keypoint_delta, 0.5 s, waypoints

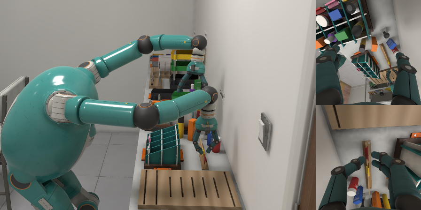R 205 695 1449, -1 100 0, -100 -1 0, 13, tips 0 -16 145, 12 14 146, -12 15 147. L 180 552 1782, -9 98 -15, 86 -1 -51, 126, tips 0 75 145, 12 -74 147, -12 -74 146. Base. Camera 754, 1 33 94, 100 -2 0

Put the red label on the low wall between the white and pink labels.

R499524500507500500498500500t500501500i500500500m500500500 L500500500t500500500i500500500m500500500 B500500500
